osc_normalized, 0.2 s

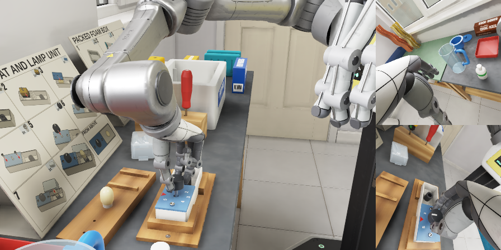R 616 -70 83, 1 0 -100, -92 -39 0, 22, tips 16 32 134, 26 72 135, 7 69 135, -11 47 60. L 618 270 339, 0 0 -100, -100 0 0, 104, tips 9 10 133, 25 -112 135, 6 -113 135, -11 -113 131. Base. Camera 947 449 443, -52 -76 -38, -82 57 0

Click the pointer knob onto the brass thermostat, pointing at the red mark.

[0.001, -0.001, -0.024, 0.000, 0.000, 0.000, 0.86, 0.000, 0.000, 0.000, 0.000, 0.000, 0.000, 0.000, 0.000, 0.000, 0.000, 0.000, 0.000, 0.000, 0.000, 0.000, 0.000, 0.000, 0.000, -1.00, 0.000, 0.000, 0.000, 0.000, 0.000, 0.000, 0.000, 0.000, 0.000, 0.000, 0.000, 0.000, 0.000, 0.000, 0.000]
